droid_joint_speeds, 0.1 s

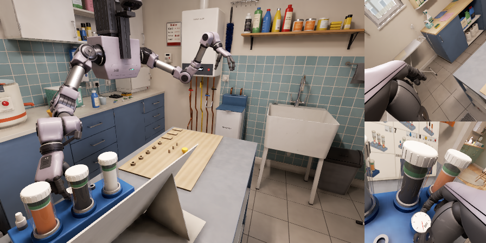R joints 22 38 66 28 -55 36, 568 -612 74, 17 21 -96, 73 -69 -2, 21, tips 14 21 124, 22 69 126, 5 45 62, -12 43 56, -28 41 50. L joints 57 26 95 27 -115 2, 592 425 424, 0 0 -100, -100 0 0, 96, tips 15 12 123, 26 -105 124, 5 -106 125, -16 -106 122, -40 -102 103. Torso joints 795. Base. Camera 1161 -788 496, -57 75 -33, 80 60 1

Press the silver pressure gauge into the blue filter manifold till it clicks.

[0.03, -0.01, -0.04, 0.00, 0.01, -0.02, 0.94, 0.000, 0.000, 0.000, 0.000, 0.000, 0.000, 0.000, 0.000, 0.000, 0.000, 0.000, 0.000, 0.000, 0.000, 0.000, 0.00, 0.00, 0.00, 0.00, 0.00, 0.00, 0.00, 0.000, 0.000, 0.000, 0.000, 0.000, 0.000, 0.000, 0.000, 0.000, 0.000, 0.000, 0.000, 0.000, 0.000, 0.000, -0.001, 0.000, 0.000, 0.00]
